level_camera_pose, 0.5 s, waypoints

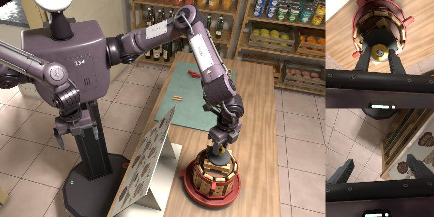R -289 758 611, 0 100 0, 93 0 37, 110. L 221 761 584, 0 100 0, 80 0 60, 36. Base. Camera 1856, 1 70 72, 100 -2 0
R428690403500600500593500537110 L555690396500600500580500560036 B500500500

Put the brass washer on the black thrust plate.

L555697396500600500580500560000
